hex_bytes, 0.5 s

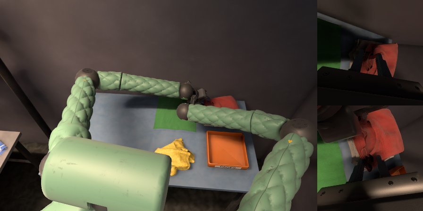R 259 1021 757, 66 66 36, 75 -64 -18, 32. L 269 1020 873, 66 69 29, 74 -65 -15, 32. Base. Camera 1097, -1 77 63, 100 1 0

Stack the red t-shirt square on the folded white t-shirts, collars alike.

8007CF61692179F82CAD687867C5279067D776DADF800800800
